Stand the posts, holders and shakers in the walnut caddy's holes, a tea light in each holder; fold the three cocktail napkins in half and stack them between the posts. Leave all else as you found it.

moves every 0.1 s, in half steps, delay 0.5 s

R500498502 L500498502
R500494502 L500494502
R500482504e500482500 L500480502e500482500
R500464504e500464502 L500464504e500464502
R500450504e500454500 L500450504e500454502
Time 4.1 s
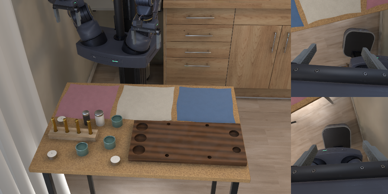C538 R398694659500600500408500539110e375638733 L494707621500600500408500539110e520639694

R500446502e500456498 L500446502e500458500
R500450502e500458498 L500448502e500458500
R500456502e500458500 L500456502e500458500
R500460504e500458500 L500460504e500458500
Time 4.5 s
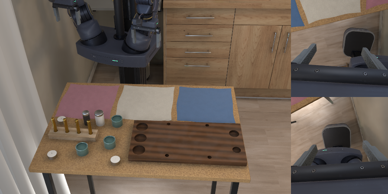C538 R398690659500600500408500539110e375634733 L494703621500600500408500539110e520636695

R500462504e500458500 L500462504e500458500
R500472502e500460502 L500472504e500460500
hold
hold
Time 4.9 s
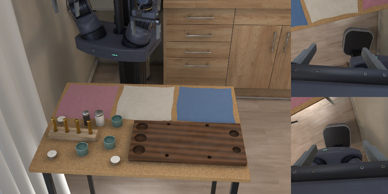C538 R398678658500600500408500539110e375625733 L495692621500600500408500539110e520626695

hold
L500496502
R500498504
B501501501
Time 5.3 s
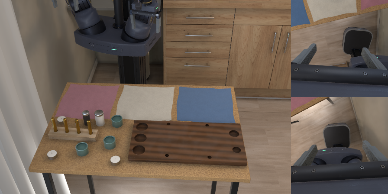C538 R398674658500600500408500539110e375618733 L494687621500600500408500539110e520619694

B505506505
B513515512
B521525520
B528533527
B534540533
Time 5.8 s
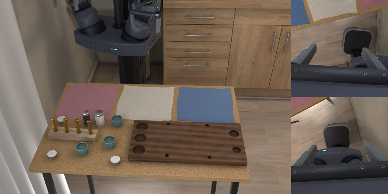C538 R398674658500600500408500539110e376618733 L495687621500600500408500539110e520619694

B538546537
B541550540
B542550540
B541550541
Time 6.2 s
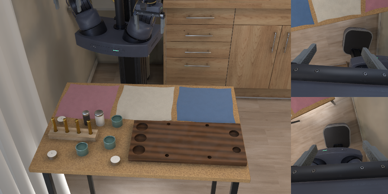C538 R408674645500600500406500534110e382618718 L506687613500600500406500534110e528619687

B539547539
B536543535
B530535528
B523528522
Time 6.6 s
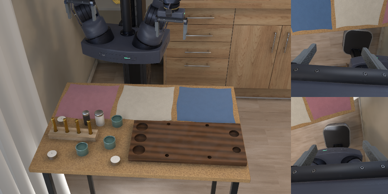C538 R429674620500600500403500524110e397618687 L530687598500600500403500524110e546619673

B516519516
B508510508
hold
hold
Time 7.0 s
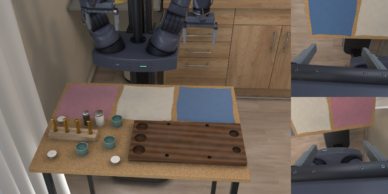C538 R454674596500600500401500513110e414618660 L557688585500600500401500513110e563619662

hold
hold
hold
hold
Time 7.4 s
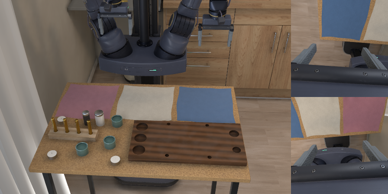C538 R464674589500600500400500509110e419618654 L567687581500600500400500509110e568619660

hold
B502499500
B512497500
R498500500 B527493500
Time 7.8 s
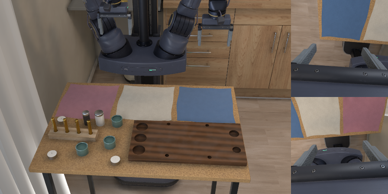C538 R463674589500600500400500509110e419618653 L566687581500600500400500510110e568619659

B538490500
B540489500
B533491500
B519494500
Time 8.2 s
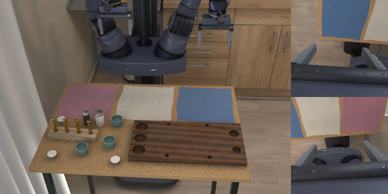C538 R463673588500600499400500509110e418618651 L566687581500600500400500510110e568619657

hold
hold
hold
hold
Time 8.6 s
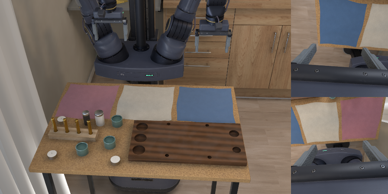C538 R457674572500600500400500510110e413618636 L560687565500600500400500510110e562619642

hold
hold
hold
hold
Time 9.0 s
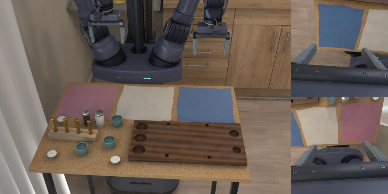C538 R457673571500600499400500509110e412618635 L560687564500600500400500510110e561619642

hold
R492504506500500500497 L492502498
R482508512498502500490 L484504492498502500494
R470514518 L472508486496504500500
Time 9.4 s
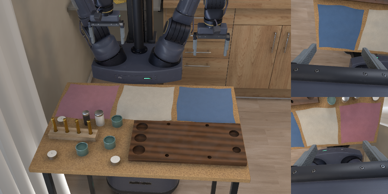C538 R456674570500600500400500510110e412618635 L559687563500600500400500510110e561619641

R458520524498502500478 L460512480496504500488
R444528530498502500500 L448518472494504502500
R434534536496504500483 L438522464492506502492
R424540542496506500500 L426524458492506502500
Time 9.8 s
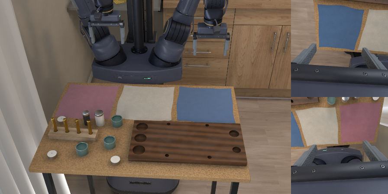C538 R455675571500600499400500510110e411618637 L558688562500600500401500510110e561619640

R418542544496504502486 L420526456490506502492
R414544546496504502500 L416528452490508502500
R416544548496506502489 L414528452490508502493
R422540544496506500500 L414528454490508502500
